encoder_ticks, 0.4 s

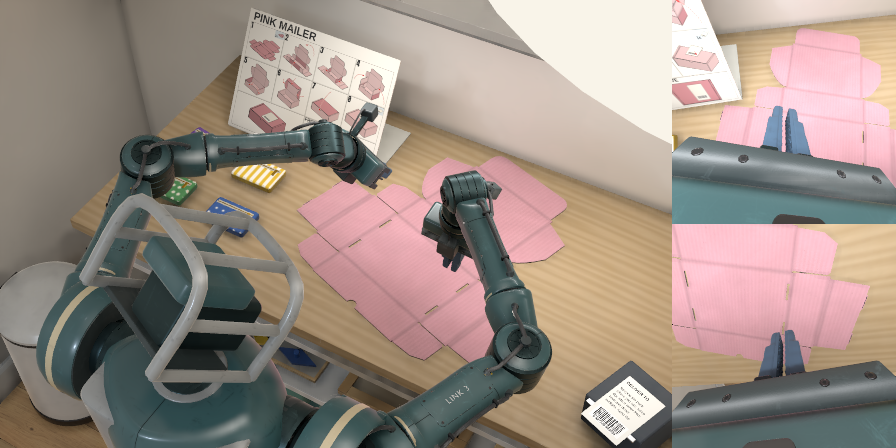R joints 86 24 -78 72 84 -91 46, 578 -113 888, 9 12 -99, 2 -99 -11, 5. L joints 100 23 -104 73 74 -52 37, 685 91 925, 63 -15 -76, -35 -93 -10, 6. Torso joints 290. Base. Camera -535 -647 2340, 55 39 -74, 53 -85 -5
3027,2324,1164,2863,3004,1017,2568,5,3190,2307,866,2875,2892,1456,2465,6,290,0,0,2048

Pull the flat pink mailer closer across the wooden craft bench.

2993,2279,1129,2782,2981,1085,2535,0,3139,2295,890,2804,3080,1311,2541,0,290,0,0,2048
